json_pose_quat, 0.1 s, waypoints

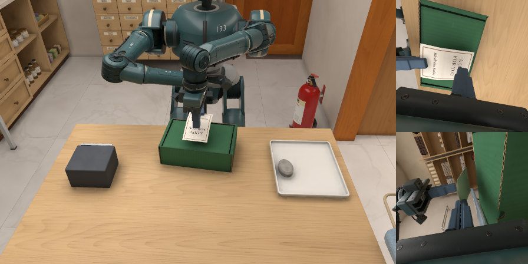R 496 8 128, 99 12 0, 0 0 -100, 0. L 581 1 152, 0 0 -100, 99 -13 0, 0. Base. Camera 1361 76 742, -78 -7 -62, -8 100 -2
{"right": {"position": [0.496, 0.008, 0.128], "rotation": [0.527, -0.530, 0.469, -0.470], "gripper": 0.000}, "left": {"position": [0.581, 0.001, 0.152], "rotation": [0.000, 0.752, 0.659, 0.000], "gripper": 0.000}, "base": [0.000, 0.000, 0.000]}

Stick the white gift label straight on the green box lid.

{"right": {"position": [0.495, 0.008, 0.122], "rotation": [0.517, -0.540, 0.486, -0.453]}, "left": {"position": [0.580, 0.001, 0.152], "rotation": [-0.003, 0.751, 0.660, -0.002]}}
